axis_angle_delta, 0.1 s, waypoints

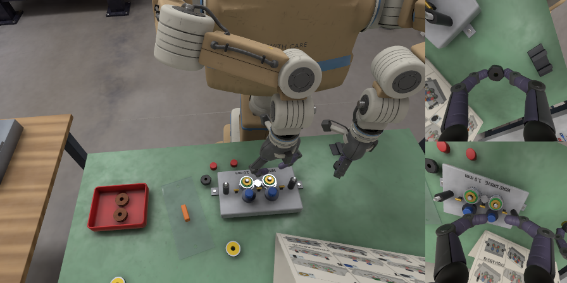R 367 -29 108, 0 0 -100, -35 94 0, 27, tips 0 -22 130, 0 22 130. L 341 154 88, 0 0 -100, -88 48 0, 25, tips 0 21 146, 0 -21 147. Base. Camera 702 -147 731, -56 -5 -82, -3 100 -5

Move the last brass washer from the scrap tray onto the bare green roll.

right position: 0.0 0.0 0.1; rotation: 0.27 -0.25 -0.93 0.6; gripper: 3.4; thumb: 0.0 -0.7 0.7; index: 0.0 0.8 0.7
left position: 0.0 -0.1 0.0; gripper: 1.1; thumb: 0.0 -1.6 -0.5; index: 0.0 2.3 -0.9
base: 0.0 0.0 0.0
